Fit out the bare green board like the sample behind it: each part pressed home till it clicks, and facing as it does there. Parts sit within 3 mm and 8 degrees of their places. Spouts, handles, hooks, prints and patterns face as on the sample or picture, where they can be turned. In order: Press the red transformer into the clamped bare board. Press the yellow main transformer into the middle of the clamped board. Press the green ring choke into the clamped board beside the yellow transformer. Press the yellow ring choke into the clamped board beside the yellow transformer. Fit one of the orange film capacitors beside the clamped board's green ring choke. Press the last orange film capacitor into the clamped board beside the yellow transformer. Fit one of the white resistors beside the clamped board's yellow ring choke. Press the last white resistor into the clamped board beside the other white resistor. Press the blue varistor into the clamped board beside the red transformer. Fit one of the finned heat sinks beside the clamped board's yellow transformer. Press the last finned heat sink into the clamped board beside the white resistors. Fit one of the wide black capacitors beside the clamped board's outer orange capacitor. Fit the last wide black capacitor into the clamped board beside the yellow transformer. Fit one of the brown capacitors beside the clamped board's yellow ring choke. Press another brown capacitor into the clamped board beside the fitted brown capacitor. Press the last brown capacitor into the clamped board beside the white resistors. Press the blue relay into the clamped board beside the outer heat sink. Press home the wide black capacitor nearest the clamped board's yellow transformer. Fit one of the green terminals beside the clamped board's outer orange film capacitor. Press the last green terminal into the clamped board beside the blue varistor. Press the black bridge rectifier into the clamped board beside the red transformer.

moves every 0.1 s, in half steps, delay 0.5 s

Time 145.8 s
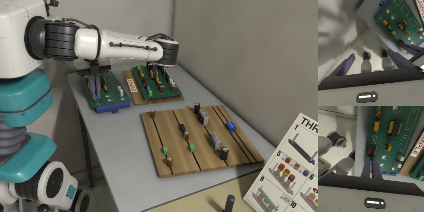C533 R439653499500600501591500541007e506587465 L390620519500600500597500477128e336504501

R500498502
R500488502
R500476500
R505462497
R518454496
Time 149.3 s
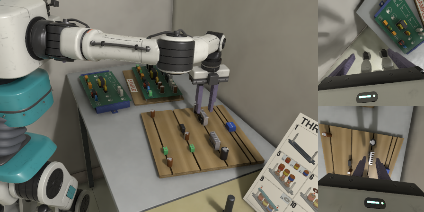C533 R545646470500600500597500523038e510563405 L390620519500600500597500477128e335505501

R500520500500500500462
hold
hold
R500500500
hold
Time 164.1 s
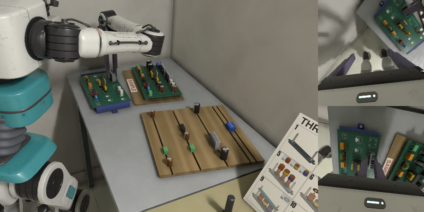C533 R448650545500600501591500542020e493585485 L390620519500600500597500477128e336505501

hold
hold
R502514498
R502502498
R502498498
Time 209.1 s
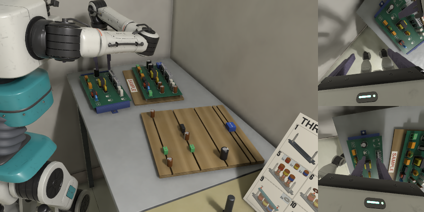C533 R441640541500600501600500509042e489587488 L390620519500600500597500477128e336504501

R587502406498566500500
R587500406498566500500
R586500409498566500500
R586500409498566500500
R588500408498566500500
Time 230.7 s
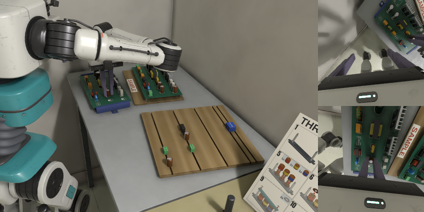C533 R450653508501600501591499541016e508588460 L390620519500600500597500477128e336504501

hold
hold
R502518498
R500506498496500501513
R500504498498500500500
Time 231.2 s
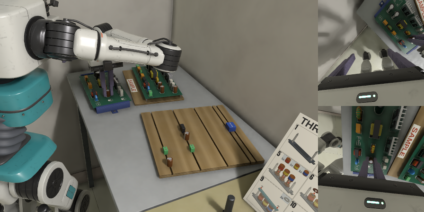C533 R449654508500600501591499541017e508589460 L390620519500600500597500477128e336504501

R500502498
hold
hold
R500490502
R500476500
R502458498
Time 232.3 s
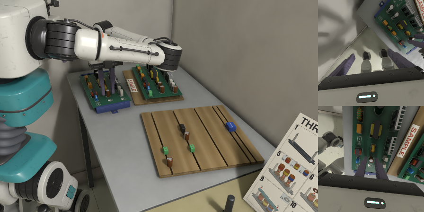C533 R450649508500600500591500541030e508587460 L390620519500600500597500477128e336504501

R591502422500506500500
R595500421500506500500
R595500421500508500500
R595500421498508498500
R594500419498508498500e459436384
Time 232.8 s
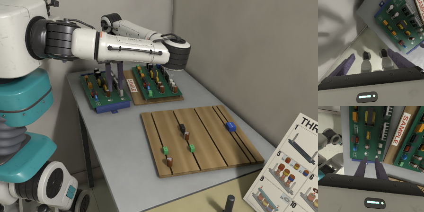C533 R464642496500600500593500538036e514578441 L390620519500600500597500477128e336504501

R596500419500508500500e449448395
R597500421500506500500e447452411
R595500421500506498500e450460431
R593500420498506498500
R593500422498506498500
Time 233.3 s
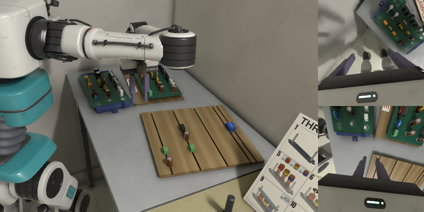C533 R489642475500600500595500532036e510559404 L390620519500600500597500477128e336504501

R585502430500506498500
R571506441500506500500
R552512457e491504490
R533520472500502498500e500508498
R516520488e502506502
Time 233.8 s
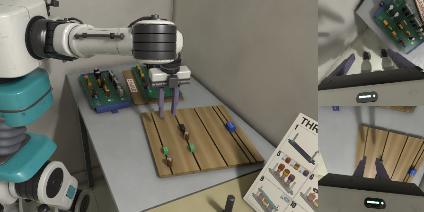C533 R515642453500600500597500526036e496549385 L390620519500600500597500477128e336504501

R505516497
R500512500
hold
hold
hold
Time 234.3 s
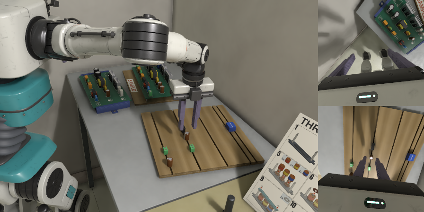C533 R528646443500600501597500522036e494549382 L390620519500600500597500477128e336504501

R500504500500496500500
R498508502500490500500
R498512502498486500500
R498516502498484500500
R500522500500486500500
R500526500
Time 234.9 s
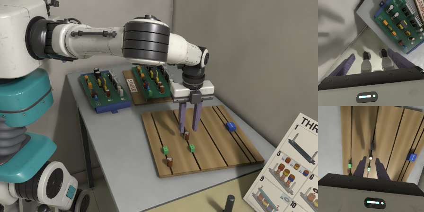C533 R528648443500600500597500523036e494549383 L390620519500600500597500477128e336504501

R500522500500498500500
R500518500
R500510500
R500504500500500500465
R500502500
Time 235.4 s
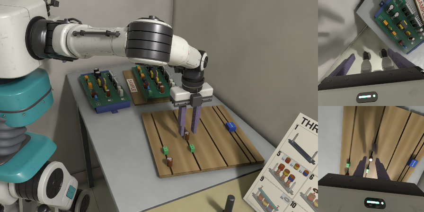C533 R528652443500600500594500534036e496550385 L390620519500600500597500477128e336504501

hold
hold
hold
hold
R500498500
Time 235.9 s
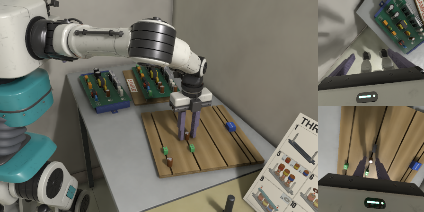C533 R528655443500600500594500535036e497551386 L390620519500600500597500477128e336504501

R500488500
R497476503
R483458514
R463446529500498500500e489496488
R437454547e500502498
R415472566500498502500e516506517
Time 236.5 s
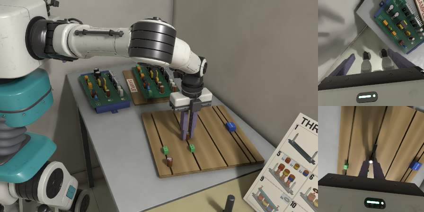C533 R528655443500600500594500535016e497550385 L390620519500600500597501477128e336504501

R401488578500496502500e533514536
R396498583e544526551
R394500583500498500500e553536572
R391502582500498500500e557550588
R392502584500498502500
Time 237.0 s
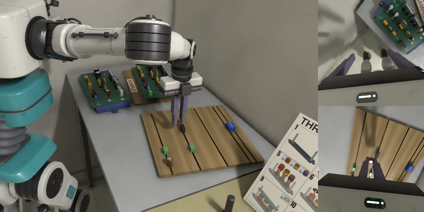C533 R515644453500600500593500536016e497550385 L390620519500600500597500477128e336504501

R392500586502498502500
R391500582500498502500
R393500582500498502500
R404504575500498500500e498564646
R416508564502498500500e483550625
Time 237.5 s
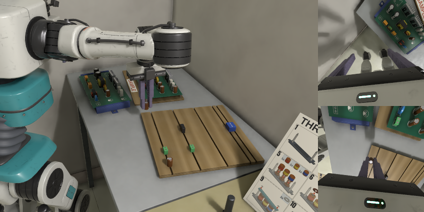C533 R485643476500600499592500539016e511562407 L390620519500600500597501477128e336504501

R441516546
R463524527500498502500
R482524512
R493518504
R498512500
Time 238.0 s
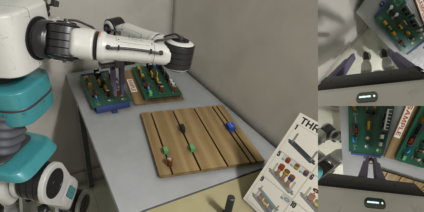C533 R458644496501600500591499540016e513580446 L390620519500600500597501477128e336504501

R500506500
hold
hold
R500506500
R500512500
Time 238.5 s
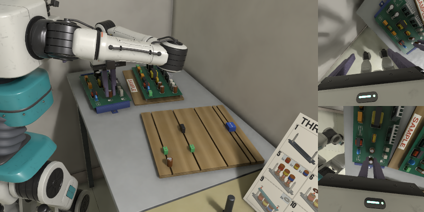C533 R453649500500600500591500541016e511585452 L390620519500600500597501477128e336504501

R500514500
R500514500
hold
hold
hold
R502506500
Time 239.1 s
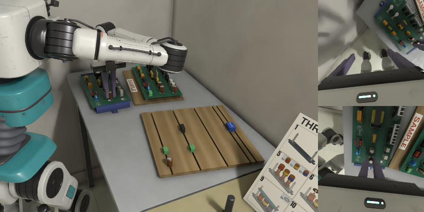C533 R453651500500600500591500541016e511586452 L390620519500600500597500477128e336504501

R502512498
R502518498
R502524498
R502530498
R502536498
hold
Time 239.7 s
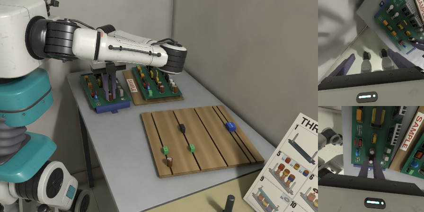C533 R453653500500600500591500541016e511586452 L390620519500600500597500477128e336504501

hold
hold
R502518498
R500506500498500500513
R500504500
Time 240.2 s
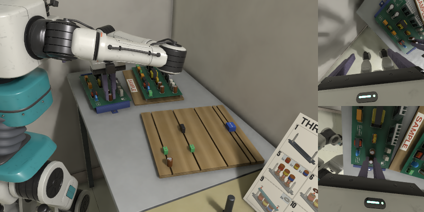C533 R453653500500600501591500541017e511586452 L390620519500600500597500477128e336504501

hold
hold
hold
hold
R500498498
R500488500
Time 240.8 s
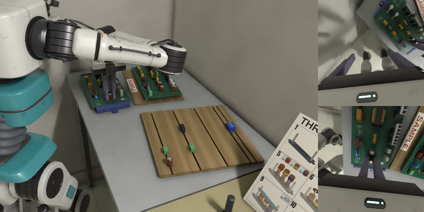C533 R453654500500600500591500541022e511587452 L390620519500600500597501477128e336504501

R500476500
R502462498
R509454494
R529464483500502500500
R550480468500504500506
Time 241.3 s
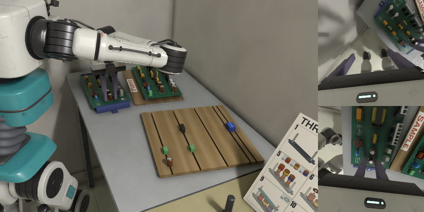C533 R453653500500600500591500541030e511586452 L390620519500600500597500477128e336504501

R574492446500506500500
R592498426500506500500
R599500414500506500500
R598500406498506500500
R592500401498508498500e453418357
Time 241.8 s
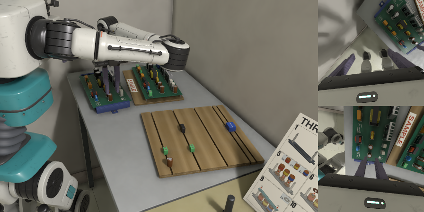C533 R459644496500600500592500540030e514580444 L390620519500600500597500477128e336504501

R587500396500508498500e435426365
R578500390500508500500
R572500385500506500500
R565500381498506498500
R560498376498508498500e405462423
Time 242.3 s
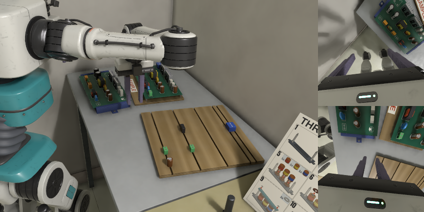C533 R485644473500600500594500534036e510559404 L390620519500600500597500477128e336504501

R549498374498508498500e407476435
R541500380500506500500e414482448
R524500417e444488472
R511500457
R505502476e492470510
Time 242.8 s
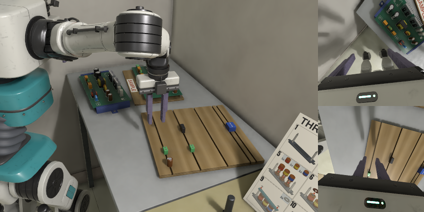C533 R504643442500600500596500528036e485543376 L390620519500600500597500477128e336504501

R505502478498502500500e503440532
R501500479e512408561
R502500481e522388596
R506500480e524400607
R507500478500502500500e521432594
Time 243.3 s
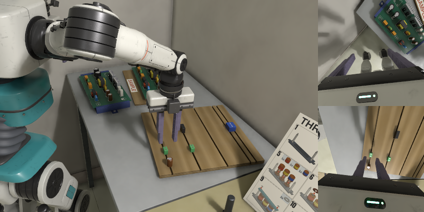C533 R510644422500600501597500525036e472538369 L390620519500600500597500477128e336504501

R508502474500502498500e517460564
R507510468500502498500e510488524
R506518470e508508498
R502518483
R501514496
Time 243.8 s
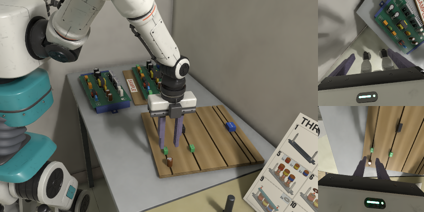C533 R511644416499600500597501523036e477514392 L390620519499600500597501477128e336504501

R500508500
hold
hold
hold
R500504500500516500500
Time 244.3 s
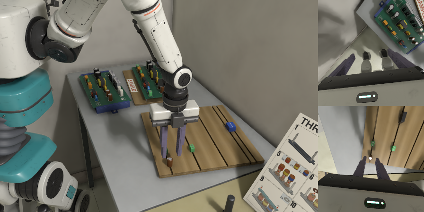C533 R513647411500600500597500523036e479514394 L390620519500600500597500477128e336504501

R500508498500534500500
R498512498500544500500
R498516498500548500500
R498522498500538500500
R500526500500522500500
R500522500500510500500
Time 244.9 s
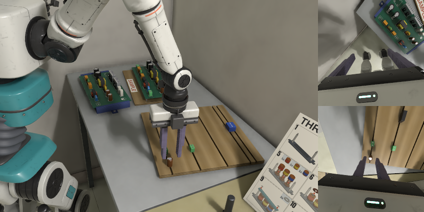C533 R512648410500600500599500514036e481514396 L390620519500600500597500477128e336504501

R500516500
R500510500
R500506500500500500465
hold
hold
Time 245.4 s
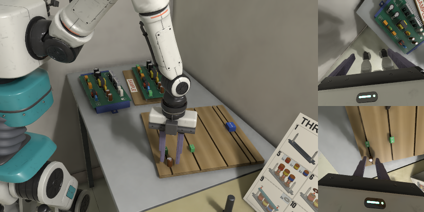C533 R512654410500600500598500482036e487516402 L390620519500600500597500477128e336504501

hold
hold
R500500500
R500498500
R500488500
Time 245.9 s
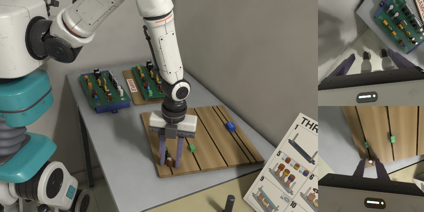C533 R512656410500600500598500481036e488517402 L390620519500600500597500477128e336504501

R499476504500498500500
R495458522500496500500
R489446543500492500500
R481454572500488500500
R473472600500482500500
R467488616500480500500
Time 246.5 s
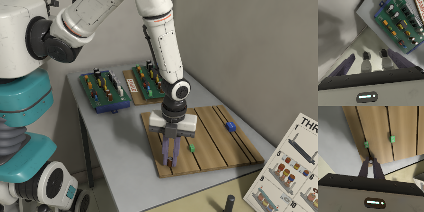C533 R512654410500600500598500481016e486516402 L390620519500600500597501477128e336504501

R460498624502478502500
R454502625504478501500e514494581
R450502624502478502500e512500573
R446500623502478500500e512506563
R443500621502478500500e518514551
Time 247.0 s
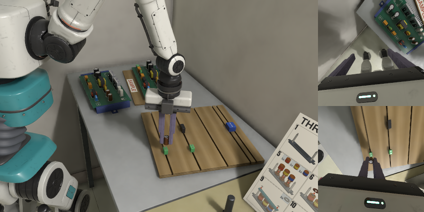C533 R507643429500600499600500493016e482506416 L390620519499600500597501477128e336504501

R439500618504478501500e529528539
R436502617504478501500e542540532
R434500615502480502500e551554536
R431500612502480502500e553564543
R435502601502480502500e544564551
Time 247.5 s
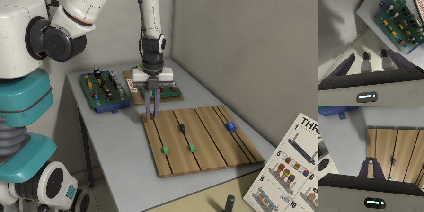C533 R495643459500600498599500512016e484506434 L390620519499600500597501477128e336504501

R443506585504484501500e531560555
R458514561504490501500e521550547
R473522537502494502500e514540536
R488524519e513532520
R497520507e512524508
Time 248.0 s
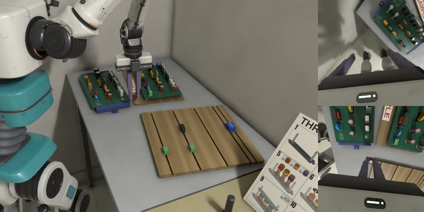C533 R475644492501600499594500534016e496520451 L390620519500600500597501477128e336504501

R500512502e512518499
Re511514495
R500502500
hold
hold
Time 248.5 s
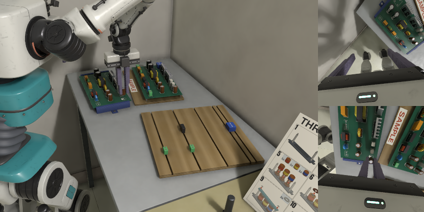C533 R466648503500600500591500541016e500531460 L390620519499600500597501477128e336504501

hold
R500506500
R500512500
R500514500
R500514500
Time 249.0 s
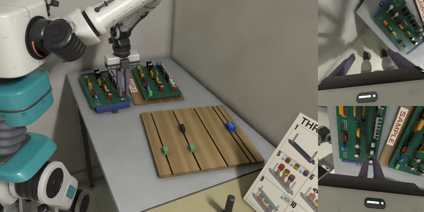C533 R466650503500600500591500541016e502532459 L390620519500600500597500477128e336504501

hold
hold
hold
R500506500
R500512500
R500518498
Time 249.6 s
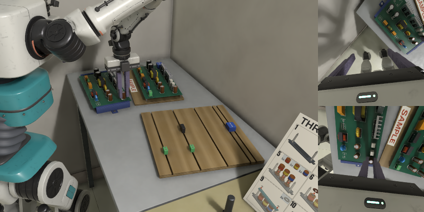C533 R466653503500600500591500541016e501534461 L390620519500600500597500477128e336504501

R502524498
R502532498
R502536498
R501536496
hold
hold
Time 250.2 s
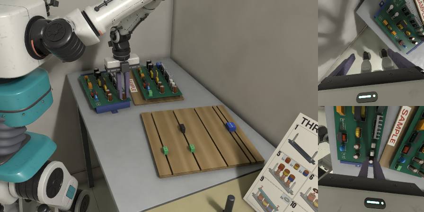C533 R466653503501600500591499541016e501534462 L390620519500600500597500477128e336504501

hold
R502516498
R500506498498500502513
R500504498
hold
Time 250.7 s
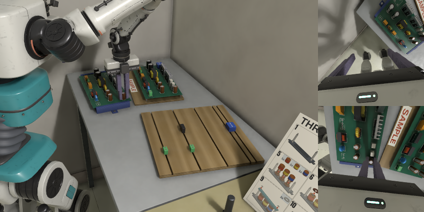C533 R466654503501600501591499541016e501534463 L390620519500600500597500477128e336504501

hold
R500498500
R500486500
R500474500
R502456500500502500500
R506440499500506500500
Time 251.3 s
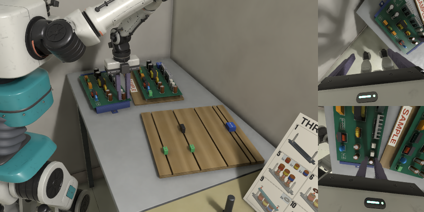C533 R466654503500600501591500541030e501534462 L390620519500600500597500477128e336504501

R521448491500520500500
R539468481498536500515
R561486472498556500500
R579496468500572498500
R588500464500580498500
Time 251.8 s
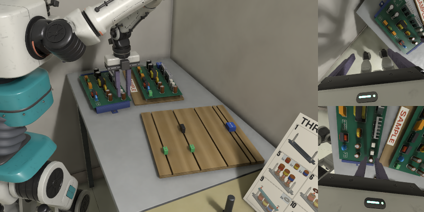C533 R467647503500600501592500540029e502531455 L390620519500600500597500477128e336504501

R592500461498584498500
R590500461498584498500
R592502461500584498500e491490451
R592500461500584498500
R593498458500584498500
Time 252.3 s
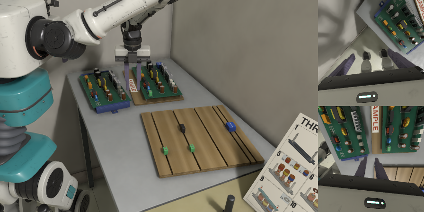C533 R482640497500600501600500493042e507533436 L390620519500600500597500477128e336504501

R592500461498584498500
R592500461498584498500
R592500461500584498500
R590500461500582498500
R590500461498582498500
